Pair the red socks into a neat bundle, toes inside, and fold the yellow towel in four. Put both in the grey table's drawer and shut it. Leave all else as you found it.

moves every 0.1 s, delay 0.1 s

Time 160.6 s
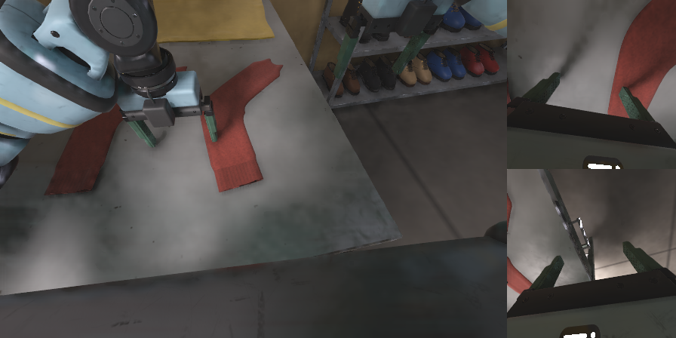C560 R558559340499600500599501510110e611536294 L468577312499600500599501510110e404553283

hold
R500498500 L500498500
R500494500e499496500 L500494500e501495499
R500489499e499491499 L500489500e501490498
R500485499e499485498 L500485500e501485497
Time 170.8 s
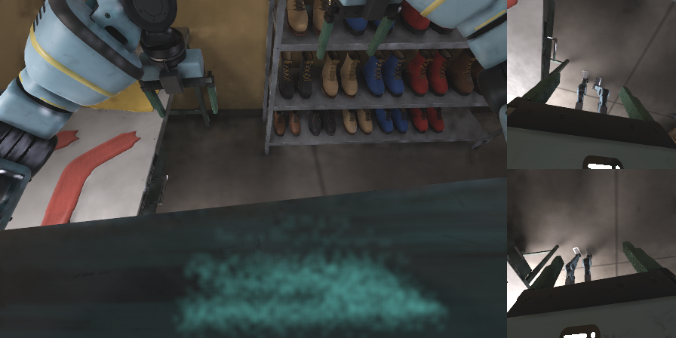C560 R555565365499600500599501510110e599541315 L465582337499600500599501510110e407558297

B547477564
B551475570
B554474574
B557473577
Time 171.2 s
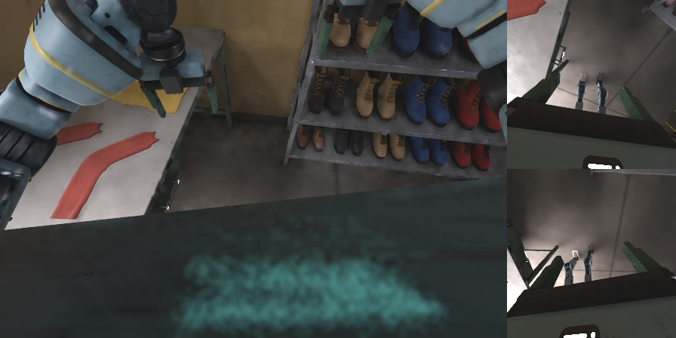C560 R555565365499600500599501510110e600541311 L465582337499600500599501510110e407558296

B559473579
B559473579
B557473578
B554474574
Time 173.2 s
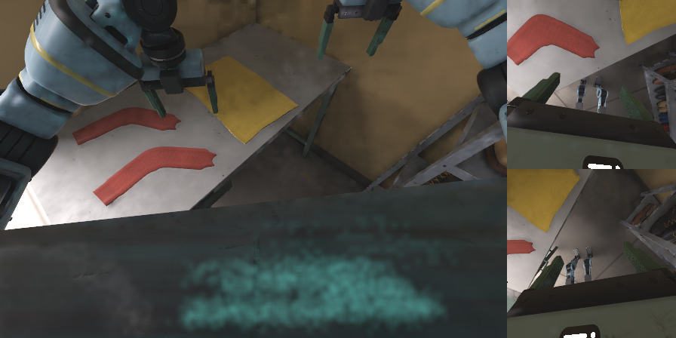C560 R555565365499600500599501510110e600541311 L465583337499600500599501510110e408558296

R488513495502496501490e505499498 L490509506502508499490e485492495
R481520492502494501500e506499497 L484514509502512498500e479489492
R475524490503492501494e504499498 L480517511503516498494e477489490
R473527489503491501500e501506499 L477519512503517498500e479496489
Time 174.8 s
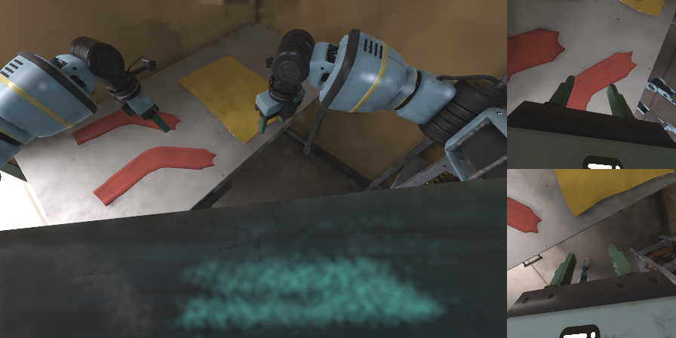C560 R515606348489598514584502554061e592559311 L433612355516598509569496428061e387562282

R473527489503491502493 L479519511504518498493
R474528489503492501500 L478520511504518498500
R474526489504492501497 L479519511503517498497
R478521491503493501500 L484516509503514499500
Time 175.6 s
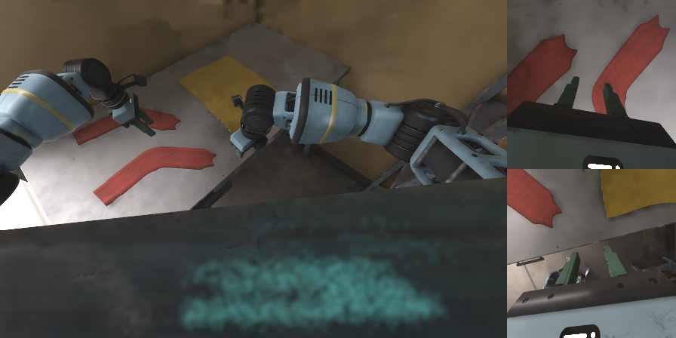C560 R496625340482597518571500570045e580569311 L418625363525597508533500406045e390566283

hold
hold
B506500507
B518500518
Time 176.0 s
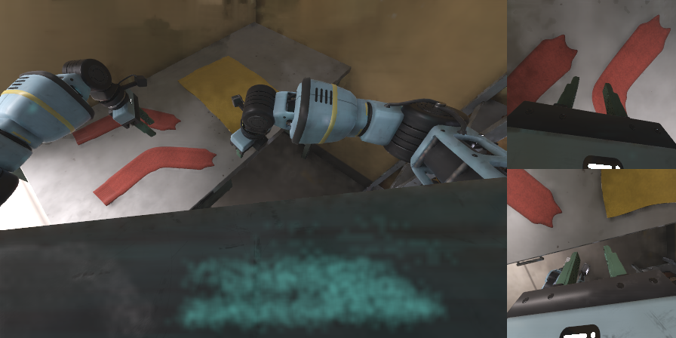C560 R496625340482597518571500570045e580569311 L418626363524597509533500406045e390566283

B531500531
B542500542
B551501552
B558501559
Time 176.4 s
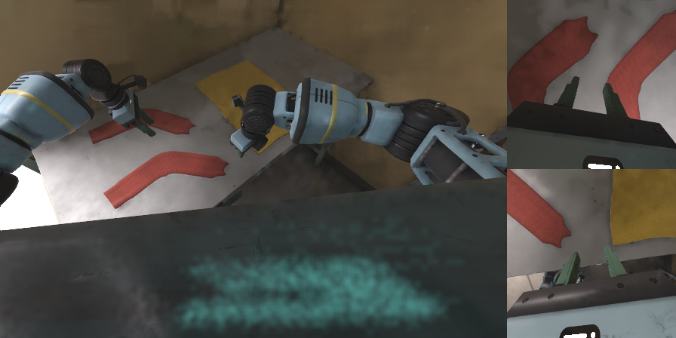C560 R496625340482597519571500570045e582569307 L418625363524597509533501406045e391566282

B562502563
B564502565
B562502564
B559502561
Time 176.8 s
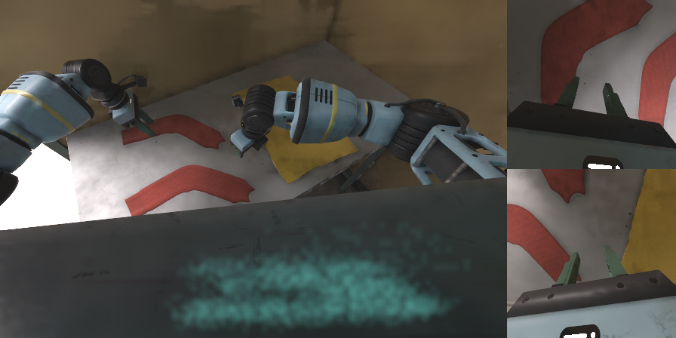C560 R496625340482597518571500570045e580569311 L418625363524597509533500406045e389566282

B552501554
B544501545
B534500535
B521500522
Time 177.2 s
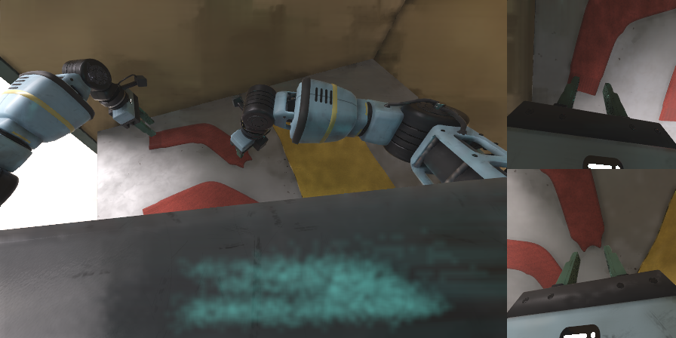C560 R496626340482597518571500570045e582569308 L418626363525597509533500406045e391566282

B509500510
hold
hold
hold
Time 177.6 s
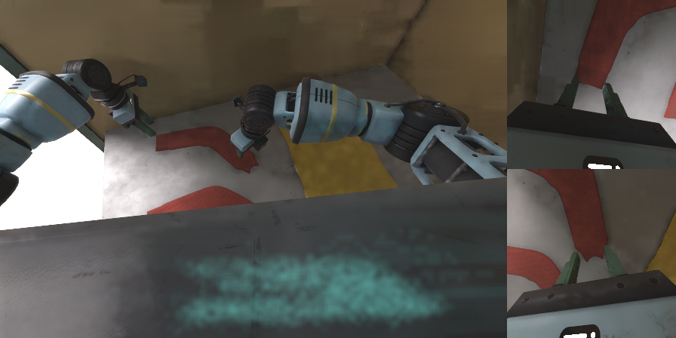C560 R496625340482597518571500570045e580569312 L418625363525597509533500406045e390566283

hold
hold
hold
hold
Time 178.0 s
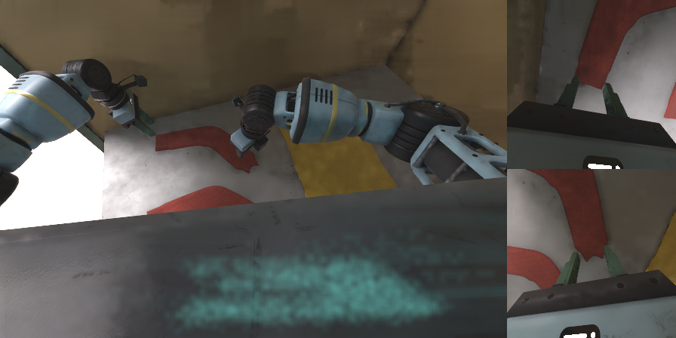C560 R496625340482597518571500570045e580569311 L418626363524597509533500406045e390566283

R499509501507500507500 L501509500503500491500
R497518503514499514500 L502518501506500482500
R497522502516499516500 L501522500508500478500
R497519502517499517500 L502518501509500478500
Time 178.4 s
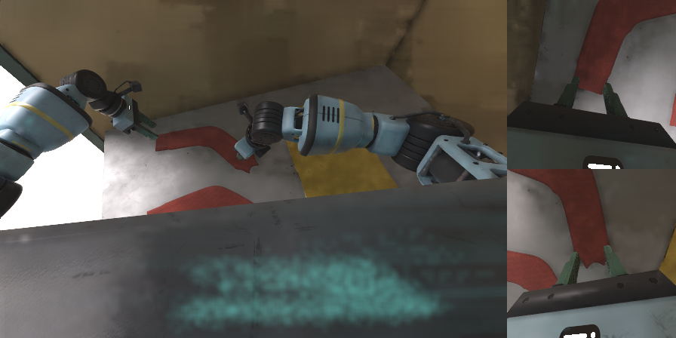C560 R496629341473592528571500570045e585573308 L418630363537592512533499406045e389570280

R497520501517499517500 L501520500508500478500
R497519501515499516500 L502519500508500480500
R498511500510499510500 L501512500505500488500
L500504500502500496500
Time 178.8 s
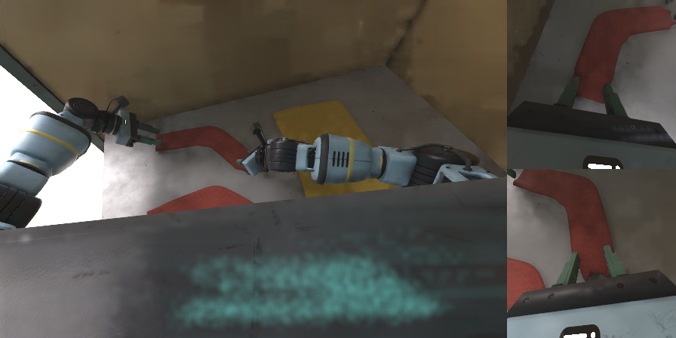C560 R494637341452574547570500571045e594585298 L419637364564574522533500406045e391579276

hold
hold
hold
hold
R501501500
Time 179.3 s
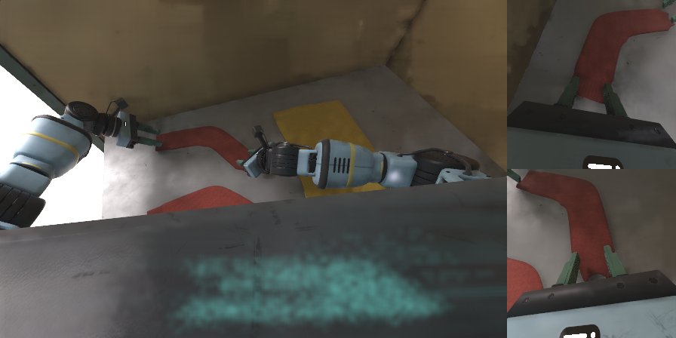C560 R494638341450571550570500571045e595587297 L419638364566571524533501406045e392580276

R500503500 L500502500
R500504500 L500503500
R500504500 L500504500
R500503500 L500503500
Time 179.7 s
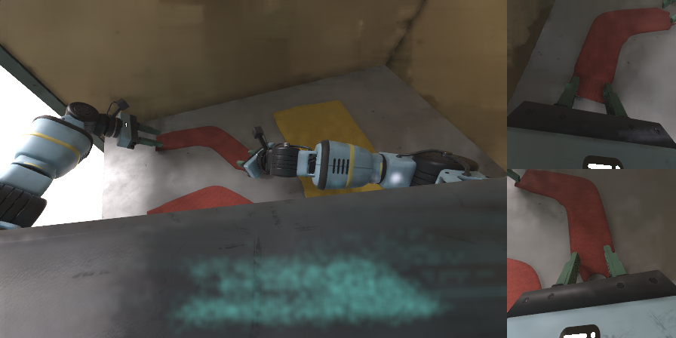C560 R494639341450571550570500571045e595587296 L419639364566571524533501406045e392580277

R500503500 L500503500
R500503500 L500503500
R500504500 L500504500
R500504500 L500504500
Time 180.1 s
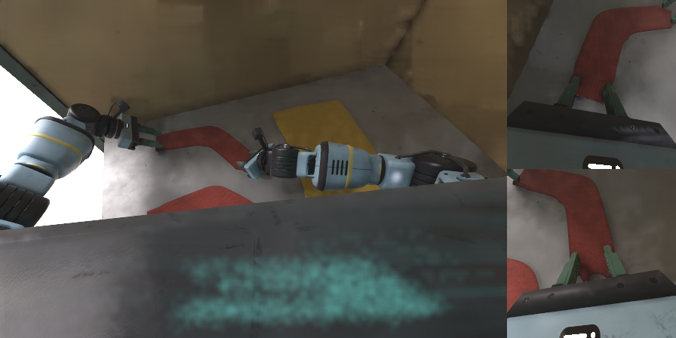C560 R494641341450571550570500571045e595588296 L419640364566571524533501406045e393581277

R500503500 L500503500
R500504500 L500503500
L500503500
R500504500500500500490 L500503500499500500490
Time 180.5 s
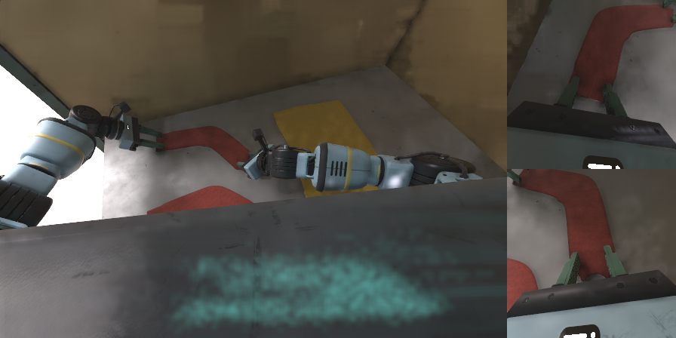C560 R494642342449570550570500571044e595588296 L419642364567571524533501406045e394581278

R500504500499500500490 L500503500499500500490
R501504500499500499490 L500504500500500500490
R502504501500500499490 L500504500500500500490
R501503501500500499490 L500503500500500500490
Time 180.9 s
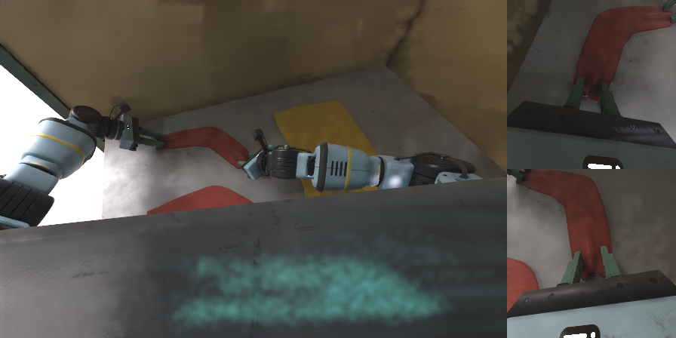C560 R494642342449570549570501572034e595589296 L419642364567570524533500406028e394581278

R501504501500500499490 L500503500499500501490
R501504501500500499490 L499503500499500501491
R502503501500501499492 L499503500500500501492
R502504501499501499493 L500503500500500501495
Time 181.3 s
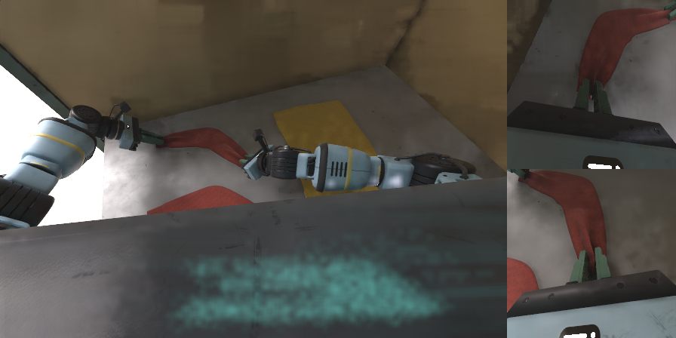C560 R494642342448570550570500572008e595589295 L419642364567570524533500406006e394581278

R501504500499500499495
hold
hold
hold
L500504499499500500490
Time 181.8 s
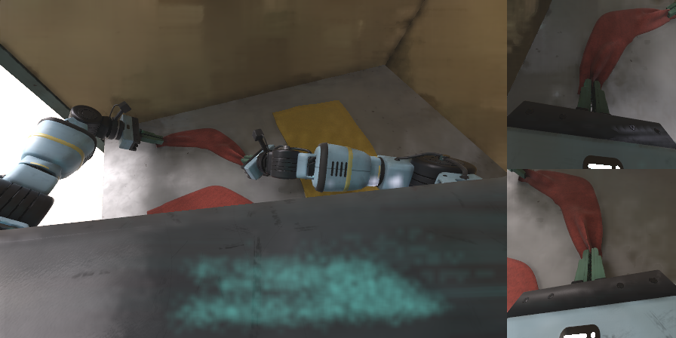C560 R494642342449570550570500572003e595589295 L419642364567571524533501406004e394581278

hold
L500503499
hold
hold
R501497501 L499496500
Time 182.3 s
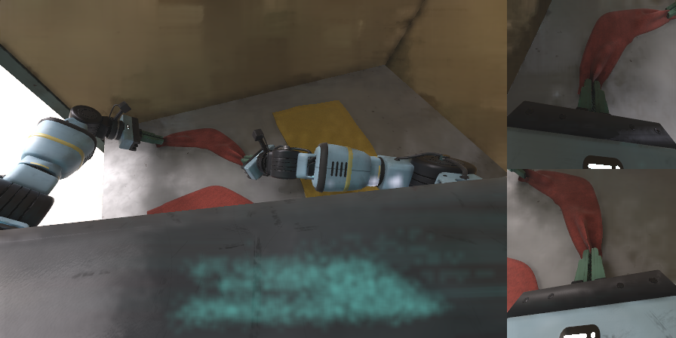C560 R494642342449570550570500572003e595589295 L419642364567570524533500406003e394581278

R501488501 L499488500
R500476501500501499500 L500476500
R501470498 L500469498
R501468494 L500467494
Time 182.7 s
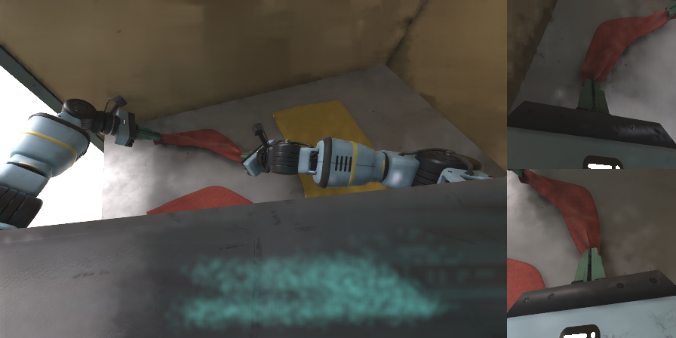C560 R494636341450571550570500571003e596586296 L419636363567571523533500406003e391580276

R501469490e505486507 L501469490500501500500
R502470485499500499500 L502470485
R502472482 L503471482
R502478483 L502477483500500500500
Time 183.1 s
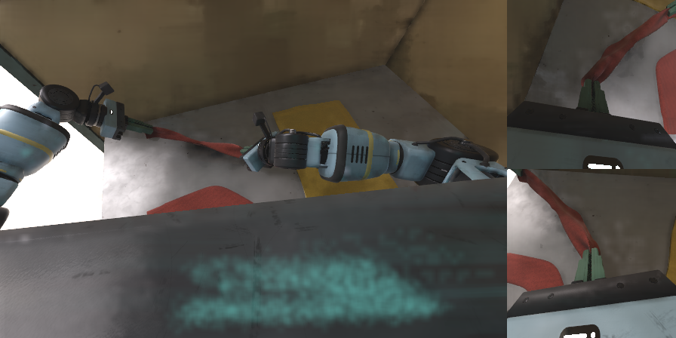C560 R495621336450571549570499571003e598581299 L420621358566571523533500406003e383576270

R501484487 L502484487e486492488
R501492494 L501492493
R500498499
hold
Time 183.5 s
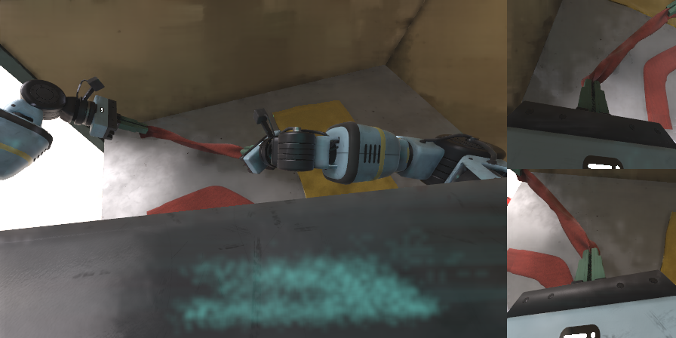C560 R496615332451572549570499571003e599579300 L421615353566571523533500406003e376573264

hold
hold
L500500500
hold
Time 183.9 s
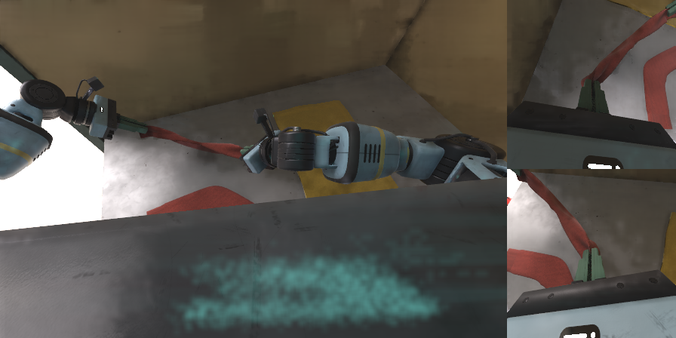C560 R496615332451572549570499571003e599579300 L421615354566571523533500406003e376573264

hold
hold
hold
hold
hold
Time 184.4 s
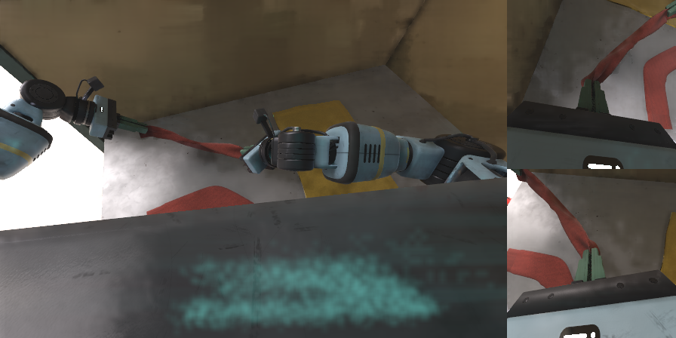C560 R496615332451572549570499571003e599579300 L421615354566571523533500406003e376573264

hold
R503501494500498501500 L503501491
R507502488500496501500 L506502481501499500500
R511503481500493500500 L509503470
R514504476500490500500 L512503462500498500500
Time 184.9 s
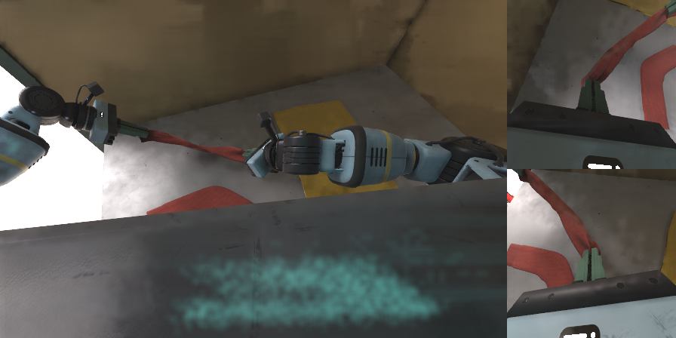C560 R497615329449571548568500573003e602579298 L422616349566571524533500406003e374573260

R516505475500489501500 L513504458500498500500
R516505475500489501500e525491487 L513504458500498499500
R515505475500490500500e523489487 L513504458500498499500
R515505475500490500500e521491486 L513505459
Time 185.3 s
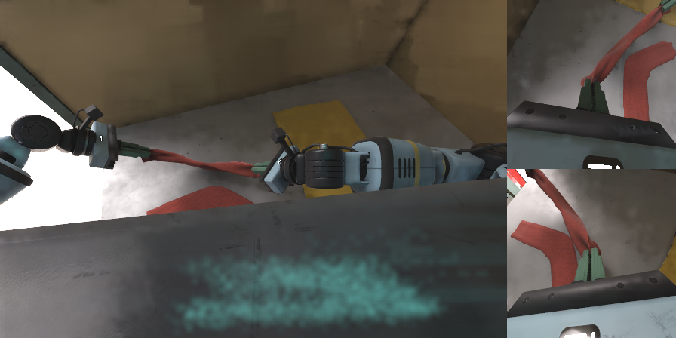C560 R504617317441571539555500584003e612577293 L428617330565571527537500407003e366571245

R513508475500492500500 L511508461500499500500
R510513474499494500500 L508514463500499500500
R504517475500498500500 L503516469
R500522476500502500500 L500522473
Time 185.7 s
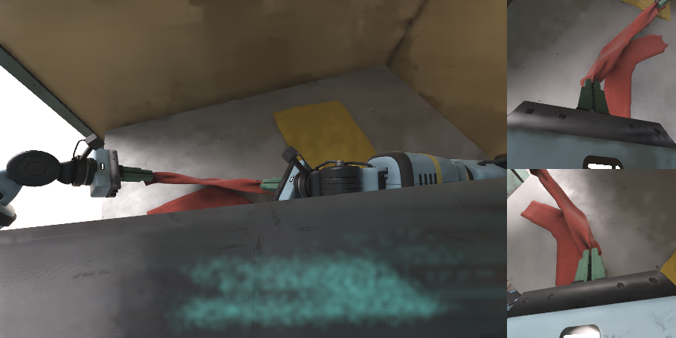C560 R509621308437570533546500589003e620575287 L432621315565571528539501408003e361565233

R498523476500503500500 L499523476
R498521477500504500500 L498521478
R498518479500504500500 L497518479
R498515480500503500500 L498516480
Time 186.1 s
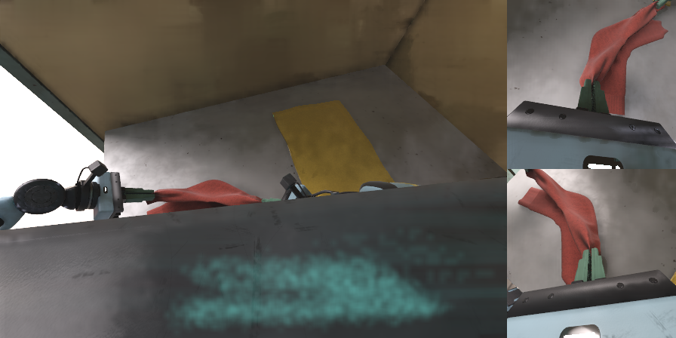C560 R508630297438570535549500587003e619585280 L431630304565570528539500408003e360563226

R498514481500503500500 L498514481
R498513482500503500500 L498513483
R498512482500503500500e496512489 L498512483
R498511484500502500531 L498511484500500500530
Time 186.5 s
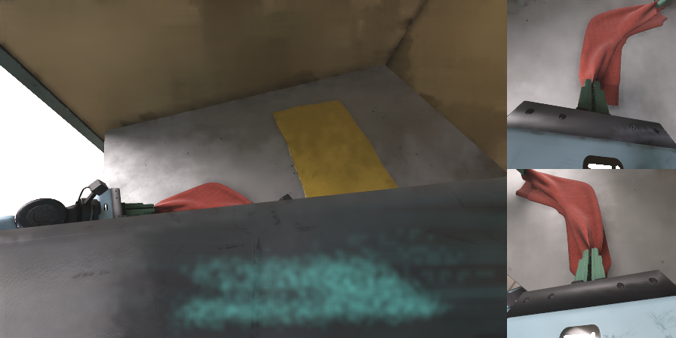C560 R507637288440571538554500584003e617592274 L430637295565570528539500408003e359560223

R499507491500501500500 L499507490
R500503496
hold
R500500500500500500532 L500500500500500500532
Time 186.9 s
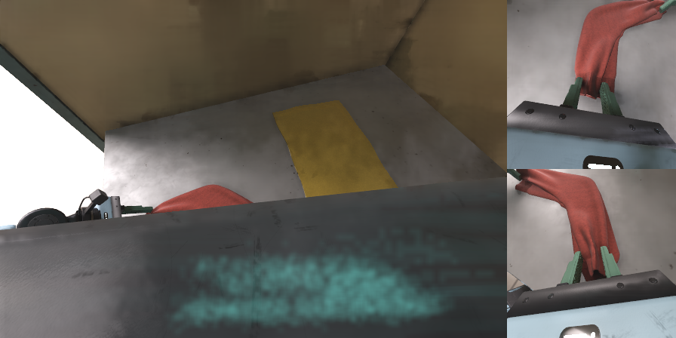C560 R507639285441571539555500583034e616595271 L430639292565570528539500408033e359559221

hold
hold
hold
R500500500500500500532 L500500500500500500532
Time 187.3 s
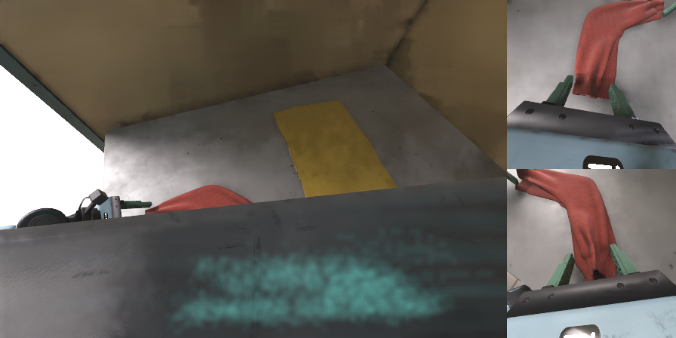C560 R507639285441571539555500583066e616595271 L430639292565570528539500408065e359559221

hold
hold
hold
hold
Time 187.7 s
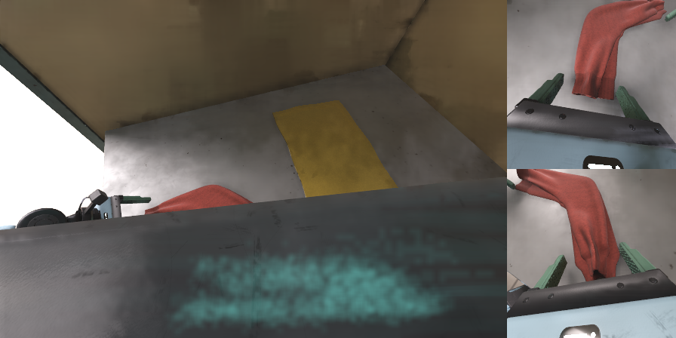C560 R507639285441571539555500583098e616595271 L430639292565570528539500408097e359559221

hold
R500501500 L500501501
R500502500 L500502500
R500503500 L500502500
R500503500 L500503500
R500503500 L500503500
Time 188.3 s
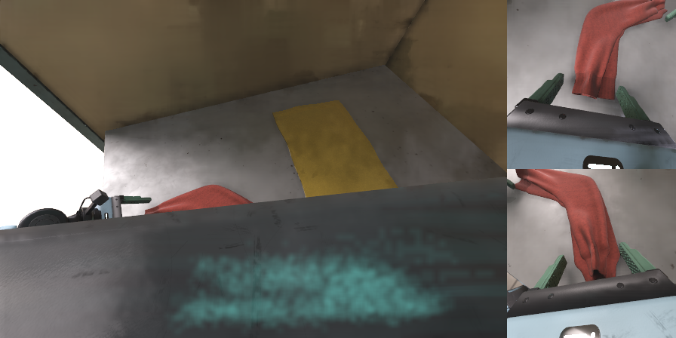C560 R507640285441570539555500583098e616595271 L430640292565570528539500408097e359560221

R500504500 L500503500
R500504500 L500502500
R500503500 L500502500
R500503500 L500502500
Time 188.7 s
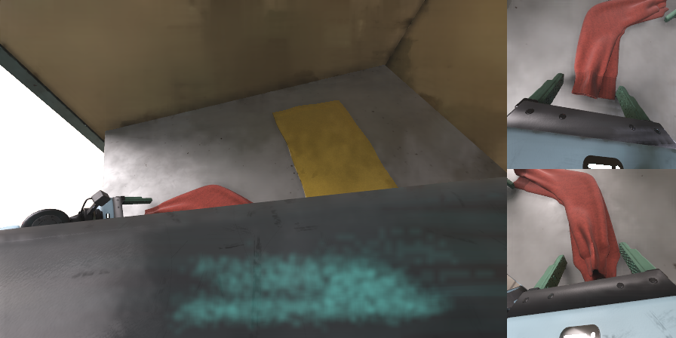C560 R507641285441571539555500583098e616596270 L430641292565570528539500408097e359561221

L500503500
R500504500500500500460 L499502500500500500460
R500503500500500499460 L499501500500500500460
R500503500500500499460 L500501500500500500460
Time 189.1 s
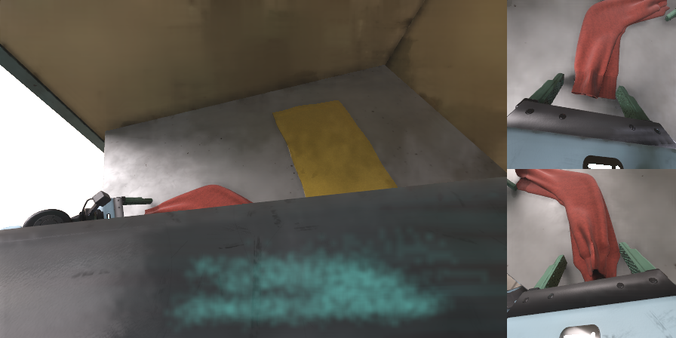C560 R507642285440570539555501583091e616596270 L430642292565570528539500408089e359561221

R501503502500501499460 L500500501500500500460
R501503502500501499490 L500500501500500501460
R501503501500500500490 L500501501500500501490
R500503499499500500490 L500501500500500500490
